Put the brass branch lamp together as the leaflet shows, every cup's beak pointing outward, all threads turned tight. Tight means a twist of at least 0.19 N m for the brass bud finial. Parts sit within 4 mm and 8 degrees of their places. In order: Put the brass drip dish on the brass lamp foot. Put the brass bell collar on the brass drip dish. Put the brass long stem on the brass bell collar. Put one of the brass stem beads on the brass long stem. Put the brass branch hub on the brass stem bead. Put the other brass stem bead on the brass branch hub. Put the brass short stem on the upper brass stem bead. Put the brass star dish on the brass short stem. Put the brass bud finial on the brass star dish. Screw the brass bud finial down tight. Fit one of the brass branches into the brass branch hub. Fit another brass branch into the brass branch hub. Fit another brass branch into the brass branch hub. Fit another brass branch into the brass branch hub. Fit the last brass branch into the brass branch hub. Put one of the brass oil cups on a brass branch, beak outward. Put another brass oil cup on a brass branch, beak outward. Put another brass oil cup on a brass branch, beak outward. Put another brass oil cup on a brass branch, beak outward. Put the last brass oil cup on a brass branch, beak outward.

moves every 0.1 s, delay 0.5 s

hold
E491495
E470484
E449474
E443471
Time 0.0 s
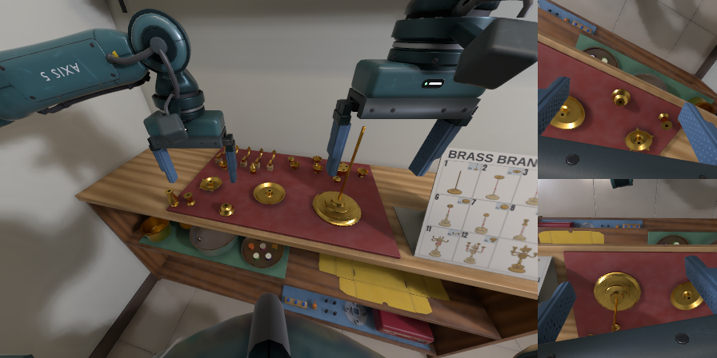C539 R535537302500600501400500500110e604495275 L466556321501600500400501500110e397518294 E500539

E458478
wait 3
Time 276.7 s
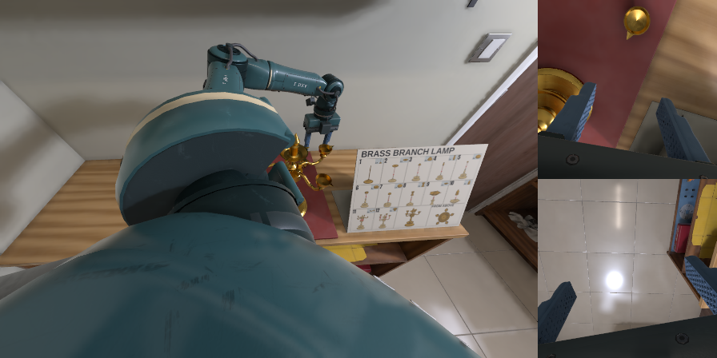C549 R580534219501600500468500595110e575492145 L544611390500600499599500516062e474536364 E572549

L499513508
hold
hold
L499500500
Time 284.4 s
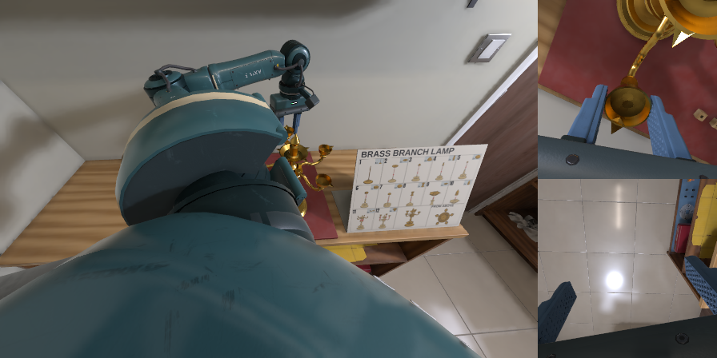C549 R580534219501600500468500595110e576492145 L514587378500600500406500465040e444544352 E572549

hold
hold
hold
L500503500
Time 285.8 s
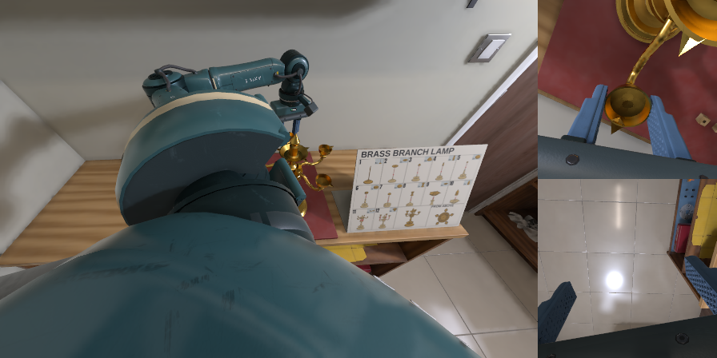C549 R580534219501600500468500595110e576492145 L514591378500600500406500465040e443544352 E572549

L500492500
L500484500
L500482502
L500484506
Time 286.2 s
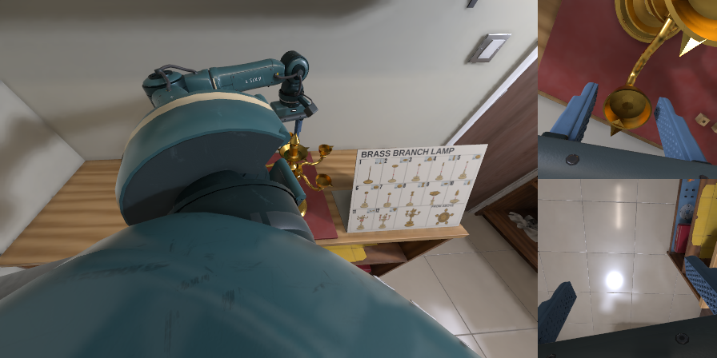C549 R580534219501600500468500595110e576492145 L514592378500600500406500465058e443544352 E572549

L499489518e506500504
L498493531500500500522e510500506
L497494541
L497494545
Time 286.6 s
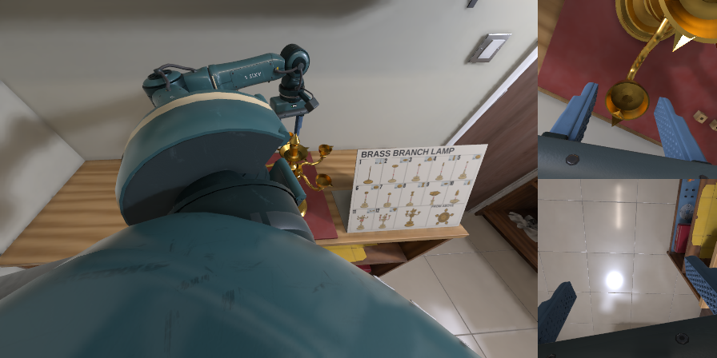C549 R580534219501600500468500595110e576492145 L514587378500600500407500465058e443544352 E572549

L497495538
L498496528
L499498515
hold
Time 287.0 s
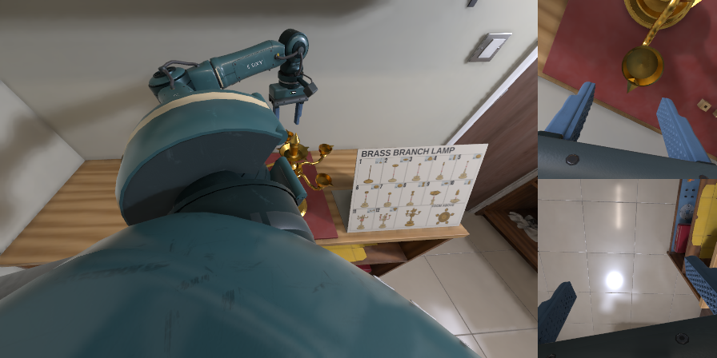C549 R580533219501600500468500595110e575492145 L513582390500600499407500464073e448542355 E572549

hold
L500500500
hold
hold
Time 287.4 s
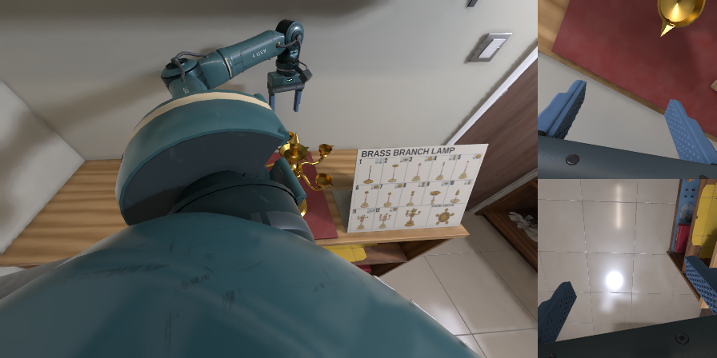C549 R580534219501600500468500595110e575492145 L512580403500600499407500465080e453540358 E572549

hold
hold
hold
hold
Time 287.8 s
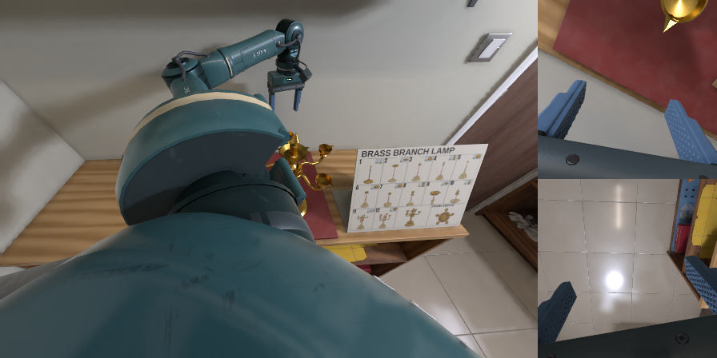C549 R580534219501600500468500595110e575492145 L512580403500600499407500464080e453540358 E572549

hold
hold
hold
hold
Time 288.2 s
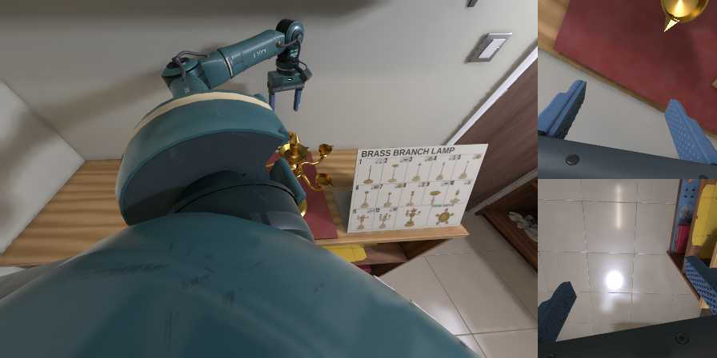C549 R580534219501600500468500595110e575492145 L512580403500600500407500464080e453540358 E572549

hold
hold
hold
hold
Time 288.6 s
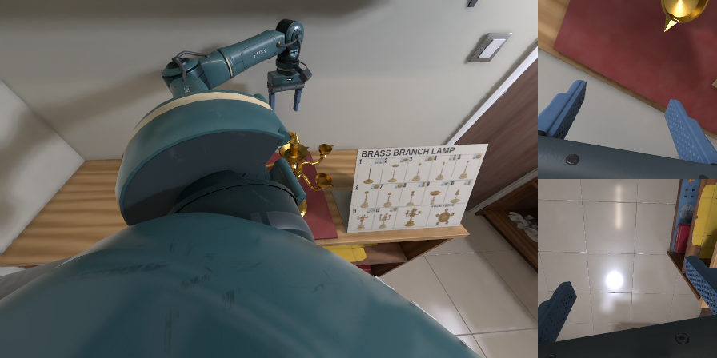C549 R580534219501600500468500595110e575492145 L512580403500600500407500464080e453540358 E572549

done
